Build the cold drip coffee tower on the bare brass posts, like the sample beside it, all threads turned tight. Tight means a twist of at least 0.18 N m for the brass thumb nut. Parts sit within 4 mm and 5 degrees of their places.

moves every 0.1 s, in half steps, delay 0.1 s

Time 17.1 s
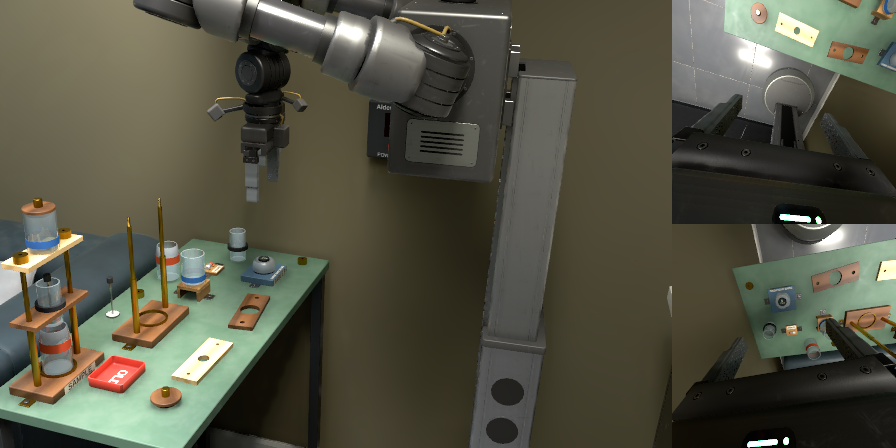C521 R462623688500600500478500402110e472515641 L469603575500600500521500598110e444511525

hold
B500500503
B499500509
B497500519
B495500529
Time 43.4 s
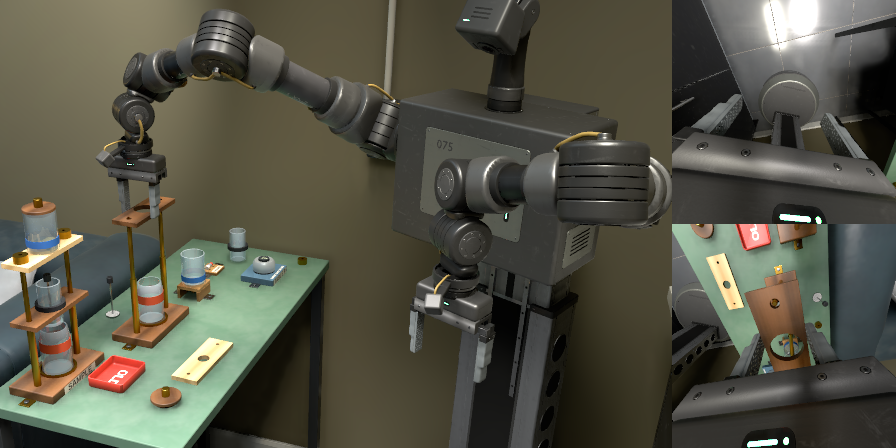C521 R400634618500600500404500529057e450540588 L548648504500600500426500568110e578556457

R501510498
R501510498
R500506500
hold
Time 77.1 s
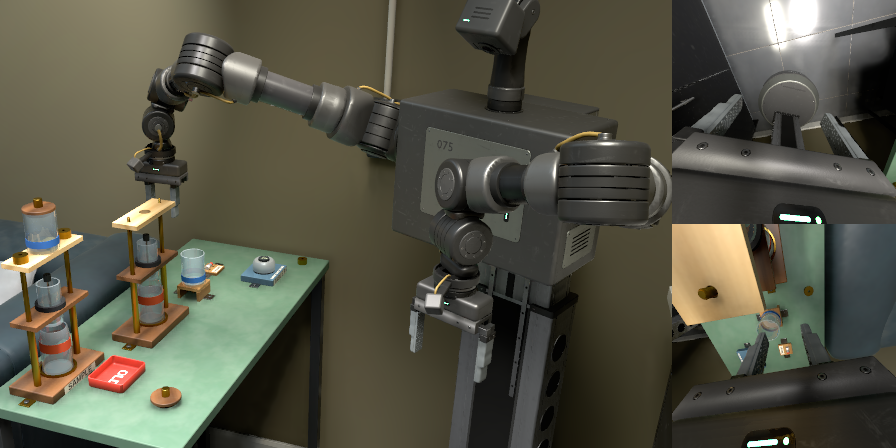C521 R402651656500600500403500524046e438553611 L548648504500600500426500568110e579556457

R445592508500498500500
R448594505501496503500
R453596501
R458598499
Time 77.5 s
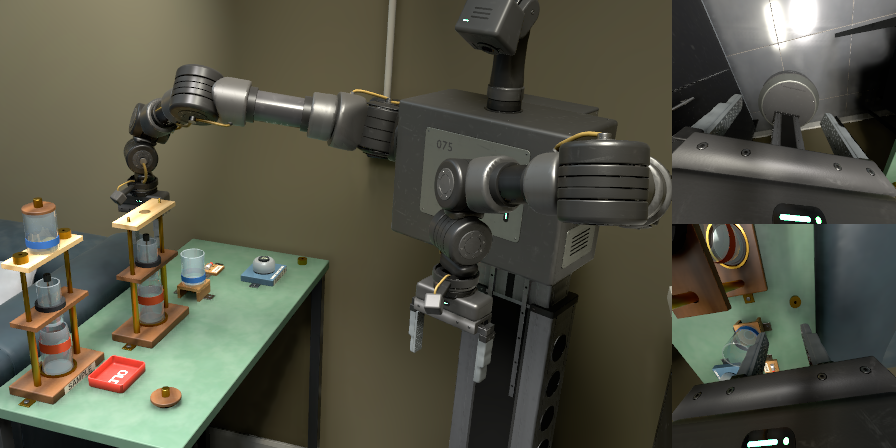C521 R391671658500600500402500522046e432570620 L548648504500600500426500568110e579556457

R470590498499498502500
R481580497
R490564497
R496546498
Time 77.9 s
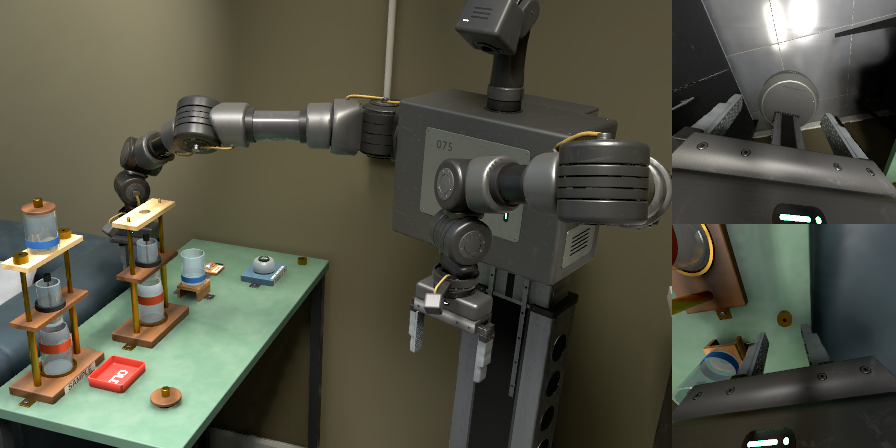C521 R385690659500600500402500521046e431587629 L548648504500600500426500568110e579556457

R499522497
R499506497
hold
hold
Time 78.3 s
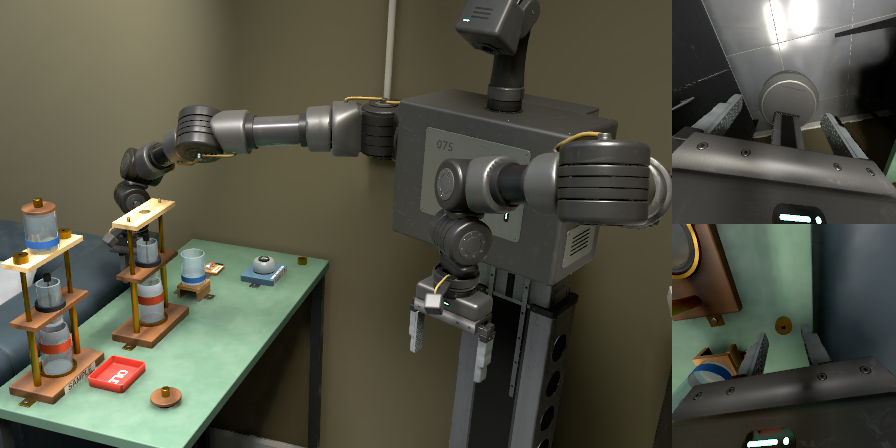C521 R385695658500600500402500521046e432593630 L548648504500600500426500568110e578556457

R500518500
R500536500e505544507
R502540501e508552506
R503534499e507542508
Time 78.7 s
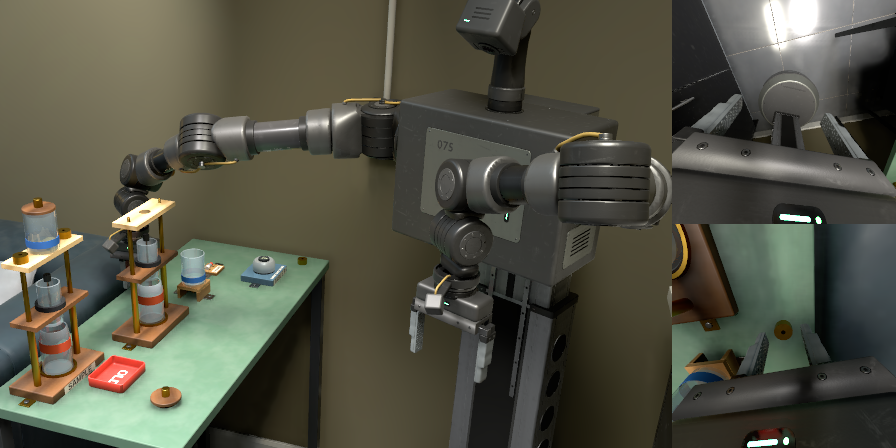C521 R385700658500600500402500521046e432597631 L548648504500600500426500568110e578556457

R500518500
R500504500
R501498498500500500500
R501500498500500500460
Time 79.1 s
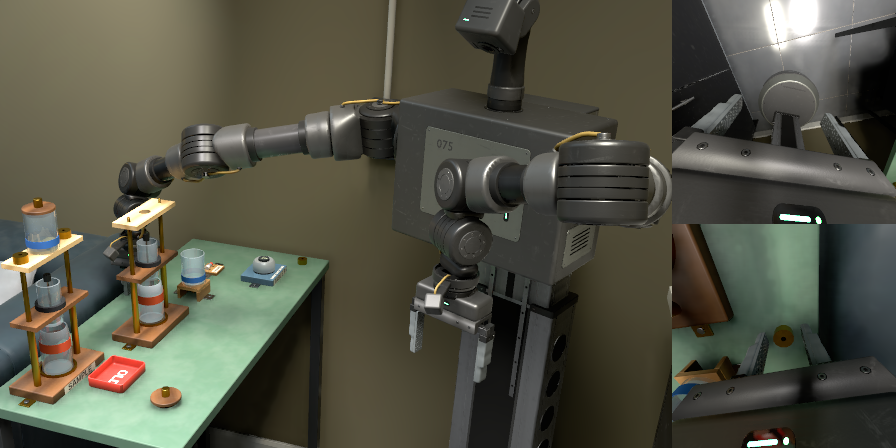C521 R385703658500600500402500521046e433603633 L548648504500600500426500568110e578556457

R500500500500500500460
R500500500500500500460
R500498500500500500473
hold
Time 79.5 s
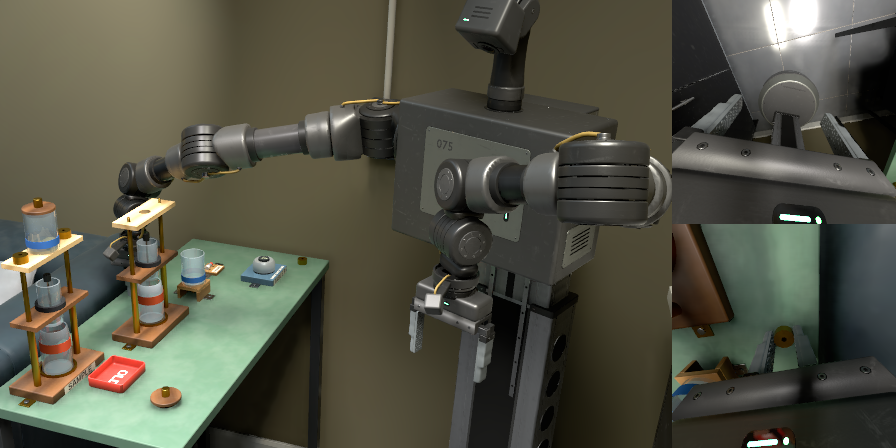C521 R385703658500600500402500521026e433603633 L548648504500600500426500568110e578556457

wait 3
R500474500e498488486
R499446497500496500500
R495420484500488500500
R491402473500476500500
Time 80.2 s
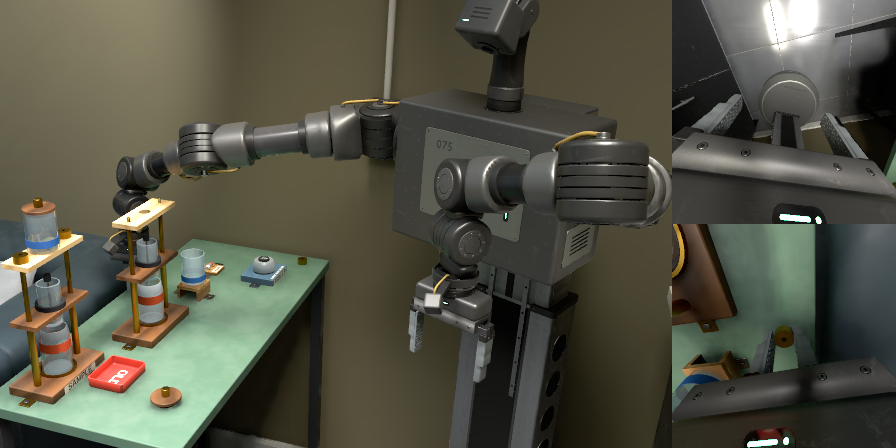C521 R385698658499600500402499520026e432599630 L548648504500600500426500568110e578556457

R488394465501462498500
R489396459501450498500e497436456
R489402454500442500500e502432456
R490404453500438500500e506420461
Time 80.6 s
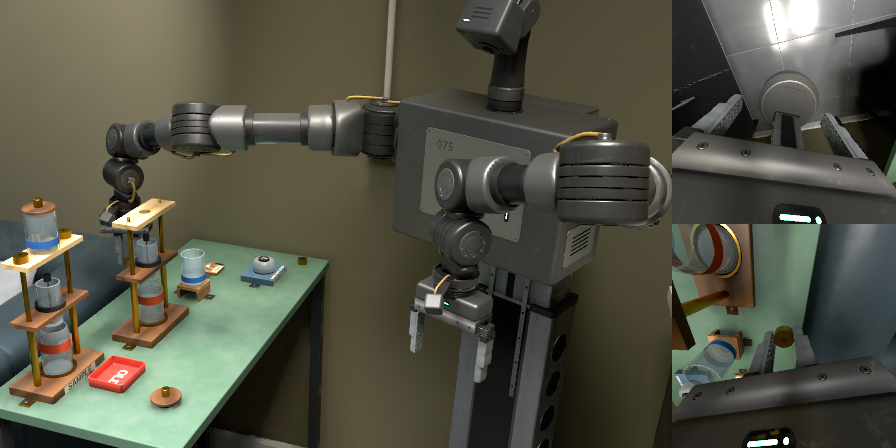C521 R382676651500600500400500494026e431585620 L548648504500600500426500568110e578556457

R495402448501438498500e511416465
R498404445501438498500e516418463
R502406443500438500500e522418462
R507406441500438500500e524424461
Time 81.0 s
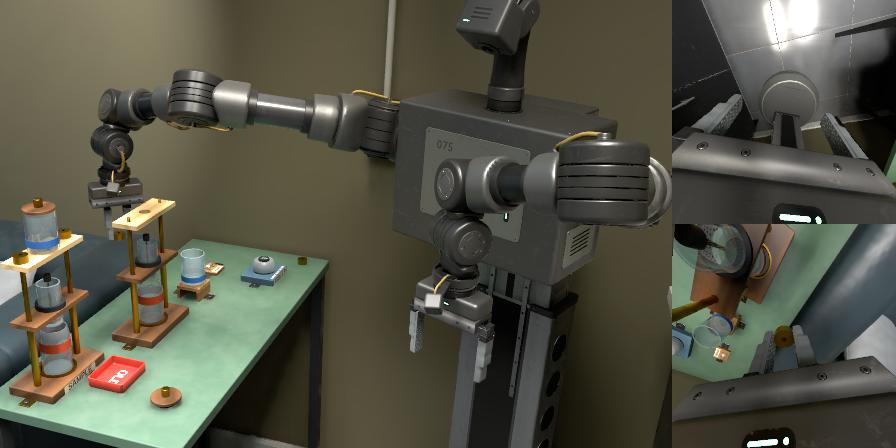C521 R381655640500600500414500450026e433568612 L548648504500600500426500568110e578556457

R513408439500438500500e527430460
R516412437501438498500e533428461
R523416436501440498500e539428459
R533420434500440500500e544432453
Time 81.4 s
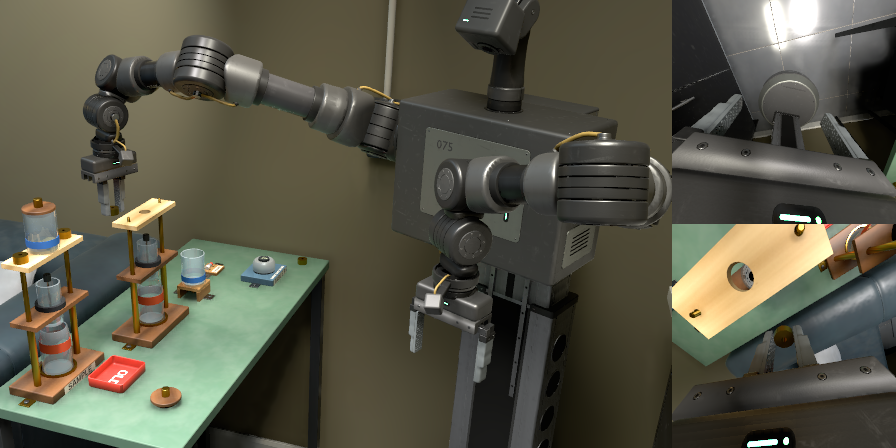C521 R383635627499600500446500416026e440551603 L548648504500600500426500568110e578556457

R544432430500446500500e551436443
R553450430500456500500e554446438
R548490444501470498500e539478439
R539528463501484498500
